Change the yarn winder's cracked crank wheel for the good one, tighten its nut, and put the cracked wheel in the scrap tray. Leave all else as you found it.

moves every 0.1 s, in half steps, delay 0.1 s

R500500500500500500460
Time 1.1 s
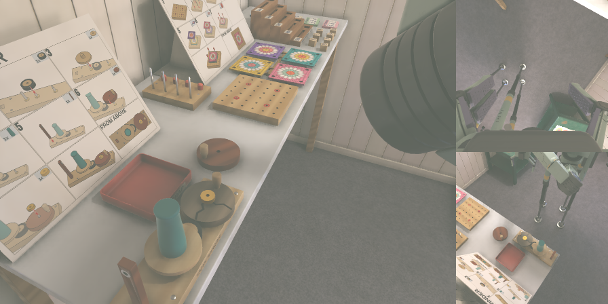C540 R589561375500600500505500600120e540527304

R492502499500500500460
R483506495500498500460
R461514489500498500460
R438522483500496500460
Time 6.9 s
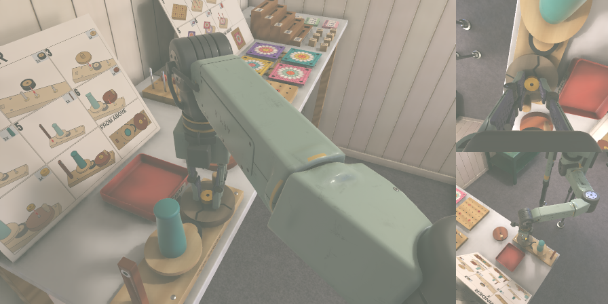C540 R491606349500600500401500511025e537550272

R500500500500580500507
R500498500500614500500
R500500502500622500500
R500500502500622500500
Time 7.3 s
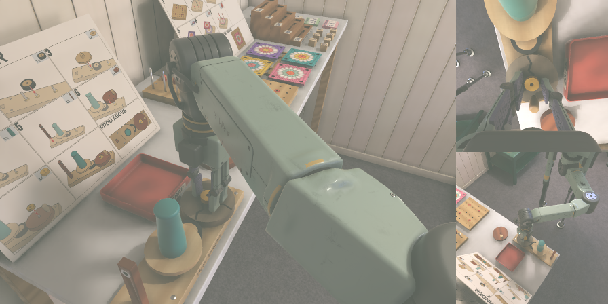C540 R491606349500600500421500561033e537551272

R500500500500616500496
R500500500500592500500
R500500500500550500487
R500500500500478500500
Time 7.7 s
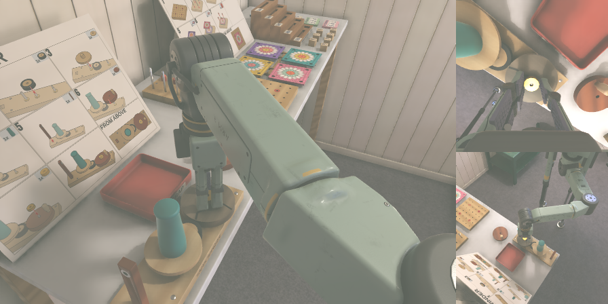C540 R491606349500600500481500598028e536554271

R500500500500416500500
R500500500500386500500
R500500500500380500500
R500500500500378500500
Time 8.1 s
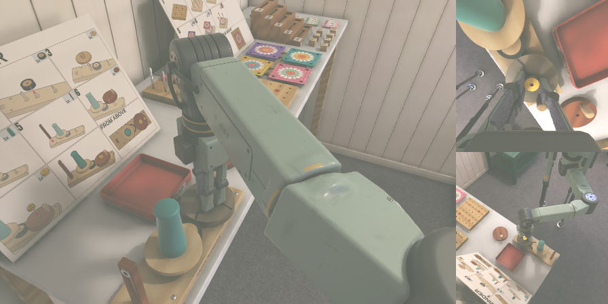C540 R491606349500600500431500572025e536552272

R500500500500382500500
R500500500500410500500
R500500500500450500510
R500500500500520500500
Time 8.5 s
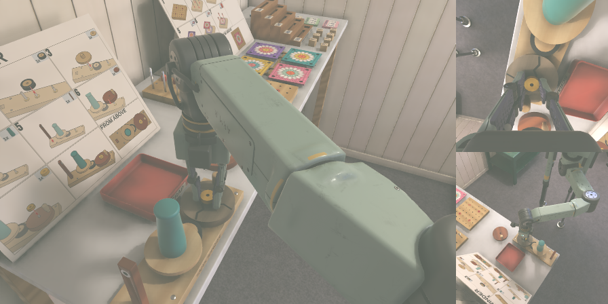C540 R491606349500600500400500508025e537549272

R500500500500584500507
R500500500500614500500
R500500502500620500500
R500500502500622500500
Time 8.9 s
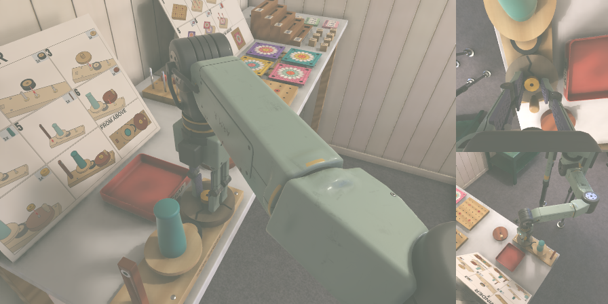C540 R491606349500600500420500560032e537551272

R500500500500618500497
R500500500500588500500
R500500500500548500487
R500500500500480500500
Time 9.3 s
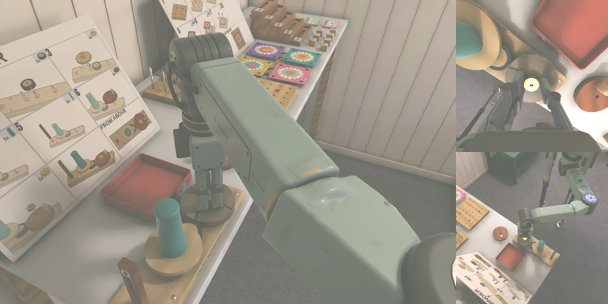C540 R491606349500600500480500598028e536554271

R500500500500418500500
R500500500500384500500
R500500500500378500500
R500500500500378500500
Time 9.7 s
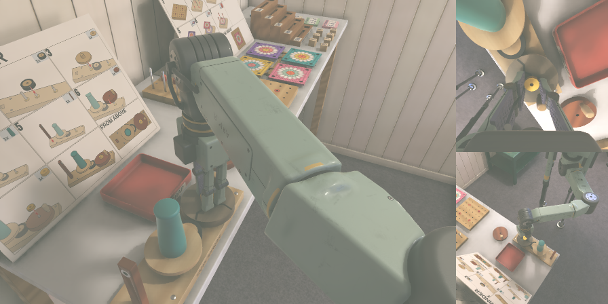C540 R491606349500600500431500573025e536552272

R500500500500380500500
R500500500500410500500
R500500500500442500500
R500500500500472500500
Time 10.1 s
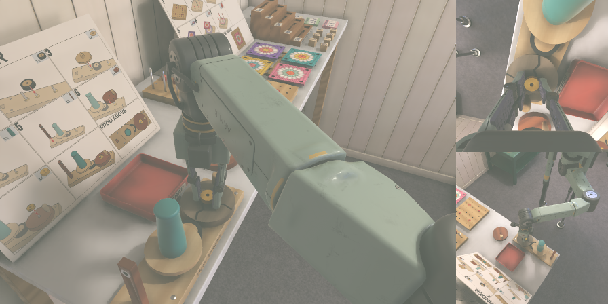C540 R491606349500600500400500508025e537549272

R500500500500490500500
hold
hold
R500500502500550500510
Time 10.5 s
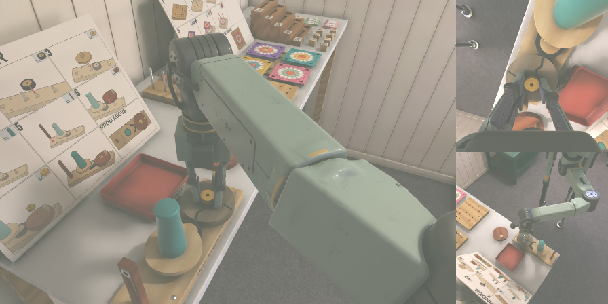C540 R491606349500600500400500500025e537548272

R500500502500598500507
R500500500500622500500
R500502498500622500500
R500500500500624500500
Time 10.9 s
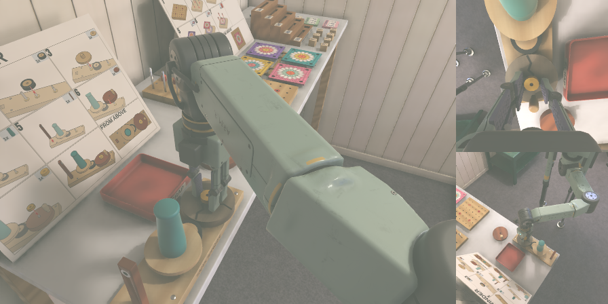C540 R491606349500600500421500561032e537551272

R500500500500616500497
R500500500500588500500
R500500500500550500488
R500500500500478500500
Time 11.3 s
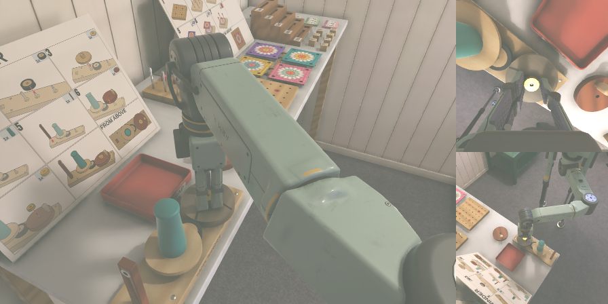C540 R491606349500600500481500598028e536554271

R500500500500416500500
R500500500500384500500
R500500500500378500500e502488500
R500500500500378500500
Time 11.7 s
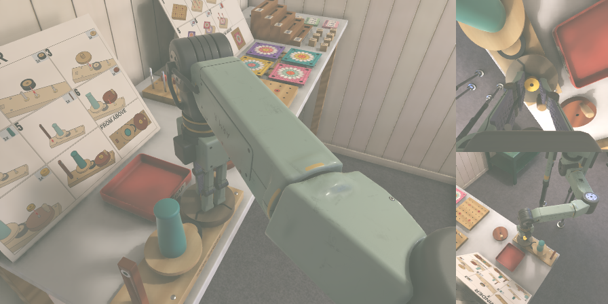C540 R491606349500600500430500572025e536552271

R500500500500384500500
R500500502500410500500
R500500502500452500510
R500500502500520500500
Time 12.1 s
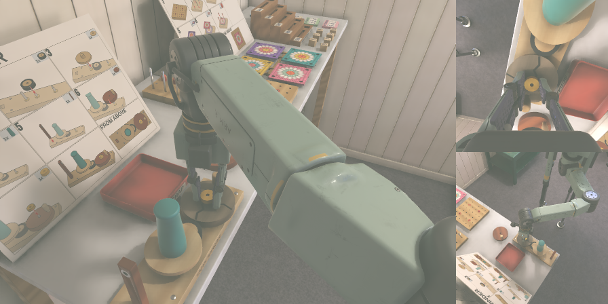C540 R491606349500600500400500508025e537549271

R500500502500582500507
R500500500500616500500
R500500500500622500500
R500500500500622500500
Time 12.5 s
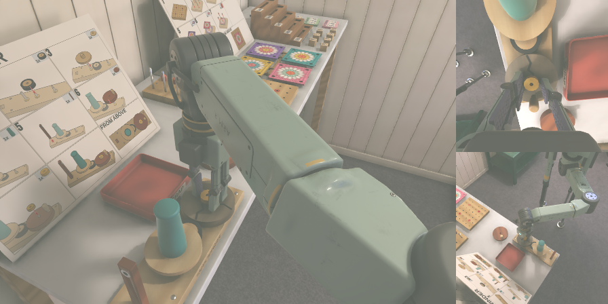C540 R491606349500600500421500561032e537551272

R500502500500616500497
R500500500500588500500
R500500500500552500488
R500500500500480500500
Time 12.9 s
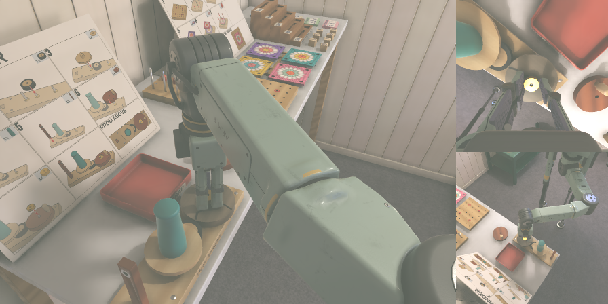C540 R491606349500600500480500598028e536554271

R500500500500416500500
R500500500500384500500
R500500500500378500500
R500500500500378500500
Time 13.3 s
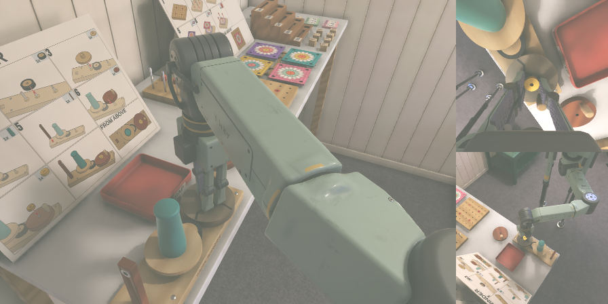C540 R491606349500600500430500572025e536552271

R500500500500384500500
R500500500500412500490
R500500500500448500510
R500500500500520500500
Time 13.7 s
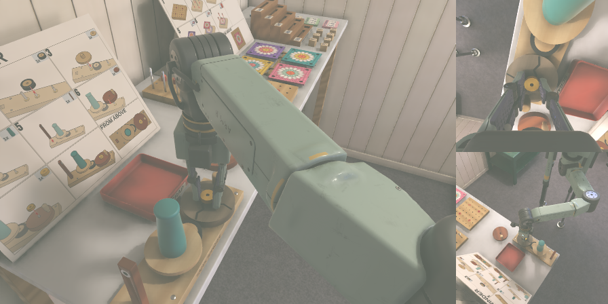C540 R491606349500600500400500508025e537549271

R500500500500584500507
R500500500500616500500
R500500500500620500500
R500500502500622500500
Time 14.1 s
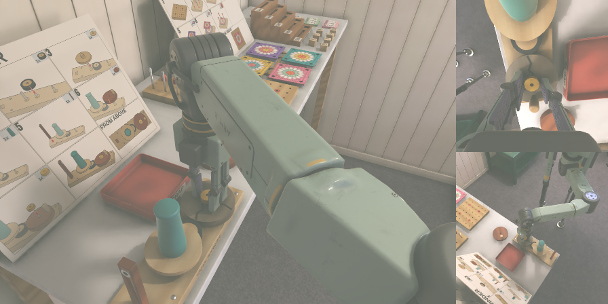C540 R491606349500600500421500561033e537551271

R500502502500616500496
R500500500500592500500
R500500500500552500488
R500500500498478500500
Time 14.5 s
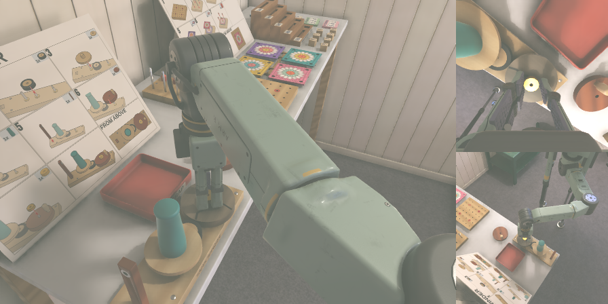C540 R491606349500600501481499598027e536554271

R500500500500416500500
R500500500500386500500e502492498
R500500500500376500500
R500500500500378500500
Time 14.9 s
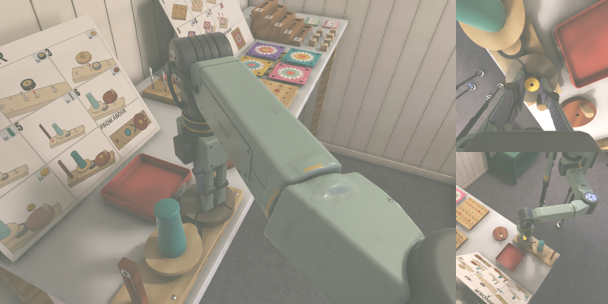C540 R491606349500600500431500572025e536552271

R500502500500382500500
R500502500500410500500
R500502502500442500490
R500502502500472500500
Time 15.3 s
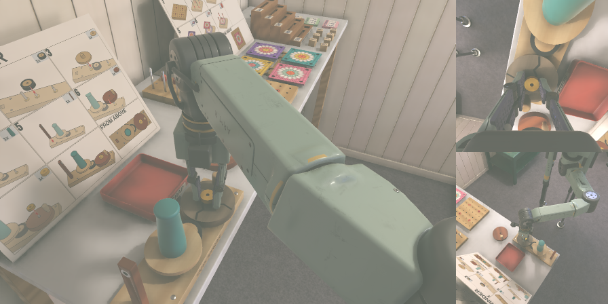C540 R491606349500600500400500508025e537550272

hold
hold
hold
hold
R500500502500548500510
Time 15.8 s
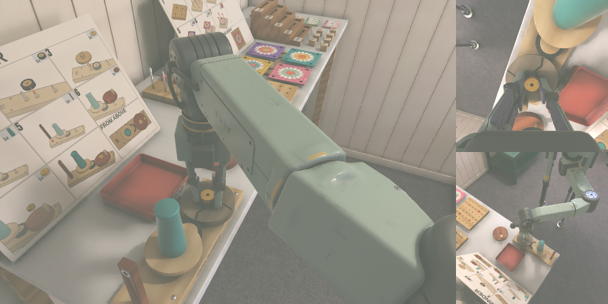C540 R491606349500600500400500500025e537549272

R500500502500598500507
R500500502500622500500
R500500500500624500500
R500500498500624500500
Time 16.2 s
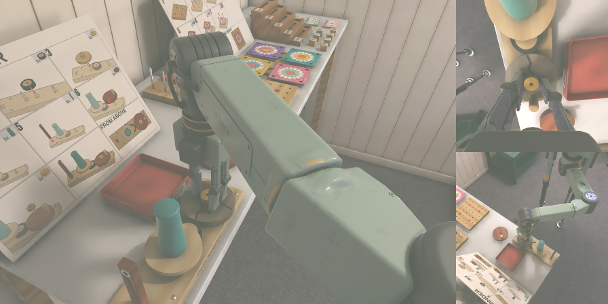C540 R491606349500600500421500561032e536551272

R500500500500616500497
R500500500500592500500
R500500500500548500488
R500500500500480500500
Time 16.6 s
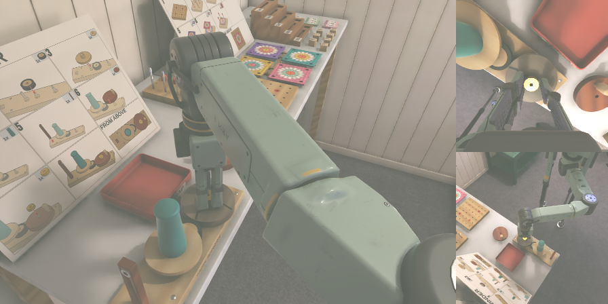C540 R491606349500600500481500598028e536554271

R500500500500416500500
R500500500500384500500
R500500500500378500500
R500500500500378500500
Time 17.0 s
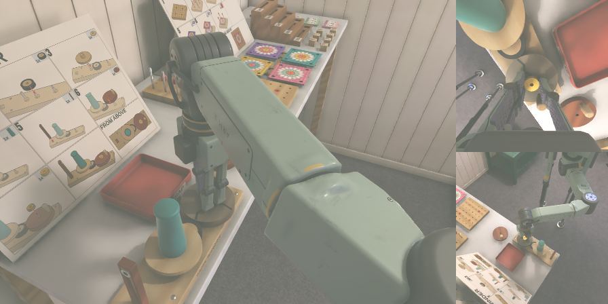C540 R491606349500600500430500571025e536552271

R500500500500384500500
R500500500500410500500
R500500500500450500510
R500500500500520500500
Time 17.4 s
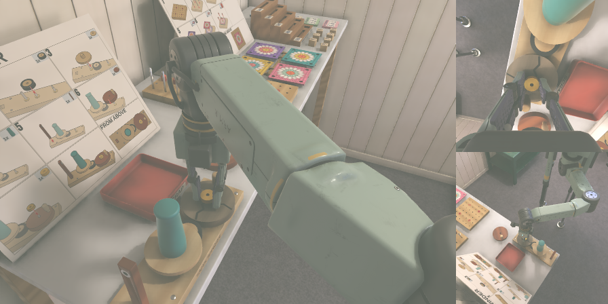C540 R491606349500600500400500508025e537549272

R500500500500584500506
R500500500500616500500
R500500500500624500500
R500500500500624500500
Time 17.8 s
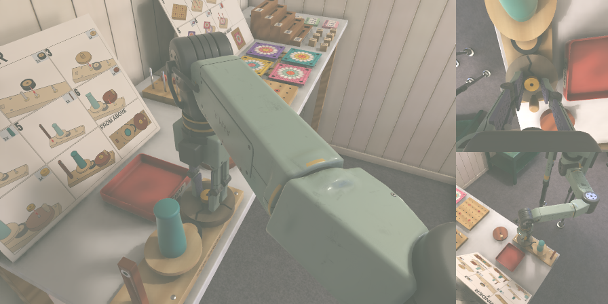C540 R491606349500600500421500561032e537551271

R500502500500616500496
R500500502500590500500
R502500502500550500488
R500500500500480500500
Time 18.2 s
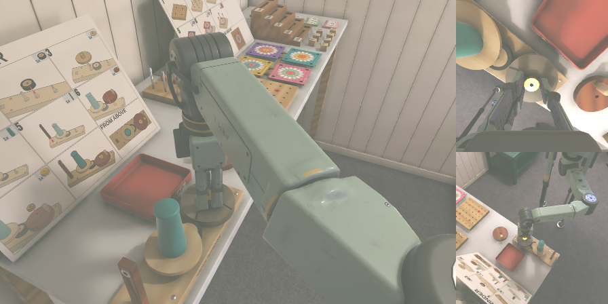C540 R491606349500600500480500598028e536554271

R500500500500418500500
R500500500500384500500
R500500500500376500500
R500500500500378500500e502492500
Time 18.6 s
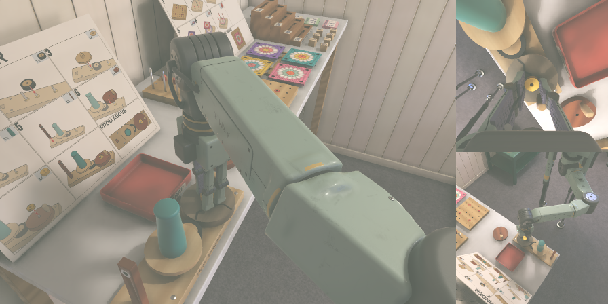C540 R491606349500600500431500572025e536552271

R500500500500382500500
R500500500500410500490
R500502500500448500510
R500500500500520500500
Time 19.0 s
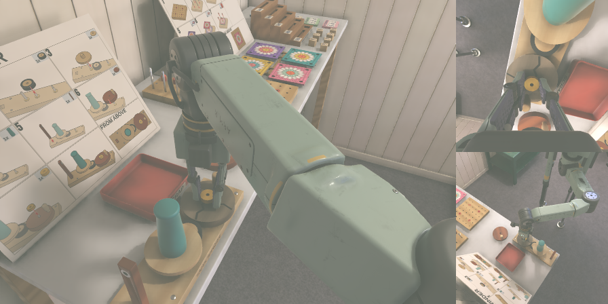C540 R491606349500600500400500508025e537550272

R500500500500584500507
R500500500500616500500
R500500500500620500500
R500500500500622500500
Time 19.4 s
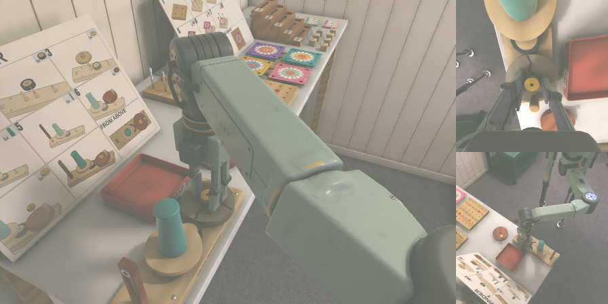C540 R491606349500600500420500560033e536552271

R500500502500618500496
R500500500500592500500
R500500500500550500488
R500500500500478500500
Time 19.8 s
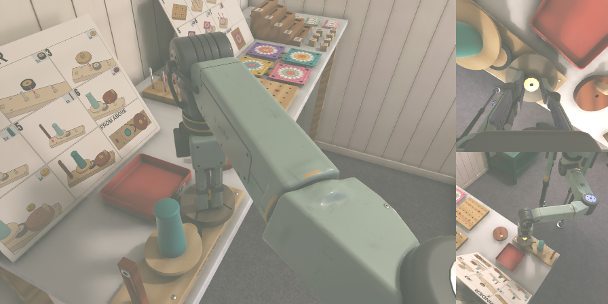C540 R491606349500600500481500598028e536554271

R500500500500416500500
R500500500500384500500
R500500500500380500500
R500500500500376500500
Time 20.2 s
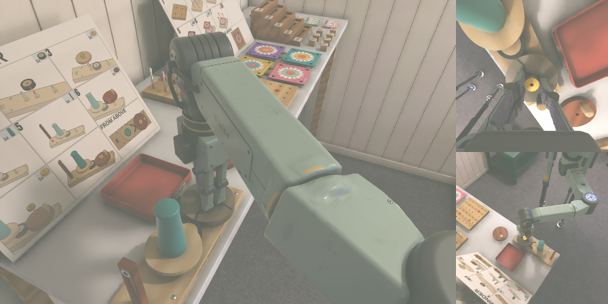C540 R491606349500600500430500572025e536553271

R500500500500384500490
R500500500500410500500
R500500500500442500500
R500502500500472500500
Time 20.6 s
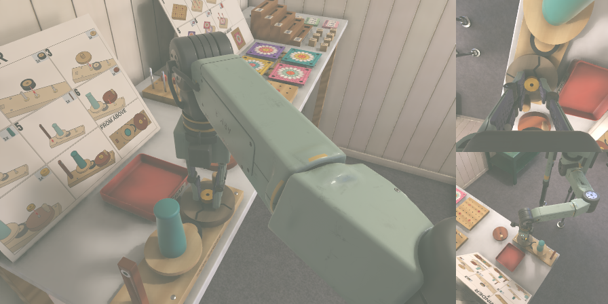C540 R491606349500600500400500508025e537550271

hold
hold
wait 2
R500500502500548500510
R500500502500596500508
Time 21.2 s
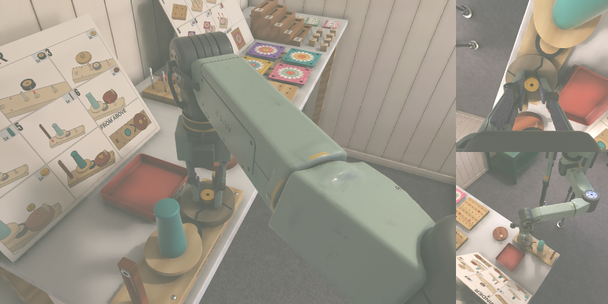C540 R491606349500600500400500500025e537549272

R500500500500618500500
R500500500500624500500
R500500500500622500500
R502500500500616500496
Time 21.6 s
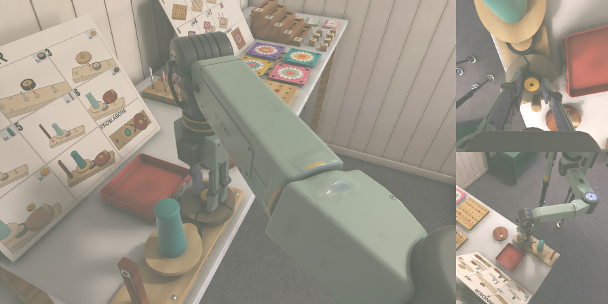C540 R491606349500600500428500569033e536552271

R502500500500592500500
R500500500498548500487
R498500500498480500500
R498500500500416500500
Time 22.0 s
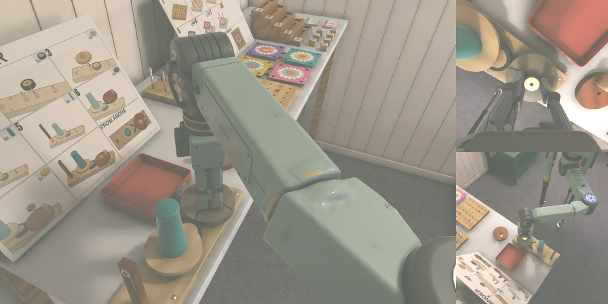C540 R491606349500600500482500598026e536554271

R500500500500384500500
R500500500500378500500
R500500500500378500500
R500500500500384500500
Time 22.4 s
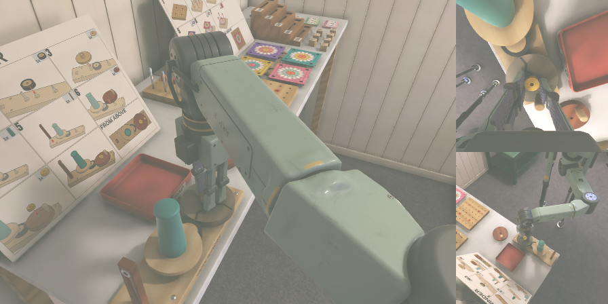C540 R491606349500600500423500563025e536552272

R500500500500412500500e502494498
R500500500500450500510
R500500500500520500500
R500500500500584500507
